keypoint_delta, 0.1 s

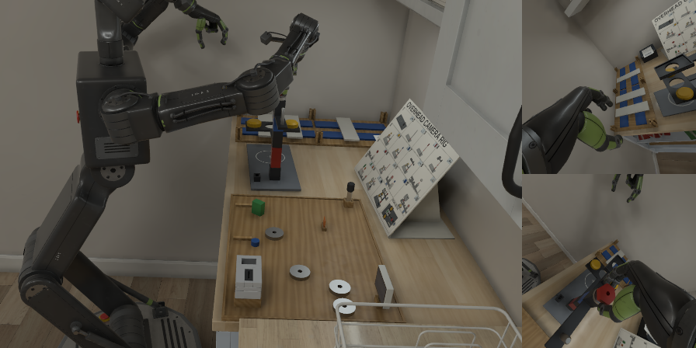R 86 473 1473, 2 100 -4, -32 4 95, 35, tips 15 21 124, 24 71 125, 6 71 125, -10 43 56, -22 42 51. L -146 420 1789, 16 99 7, -92 17 -35, 60, tips 15 -10 124, 24 -84 126, 6 -85 126, -10 -40 66, -21 -39 59. Base. Camera 1667, 3 46 89, 100 -5 0

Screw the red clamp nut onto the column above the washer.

R500500501488501511513500487t500513498i500494499m500496499r500500500l501499501 L500500500504499502496501499t500500500i500500500m500499500r500500500l500500499 B500500500
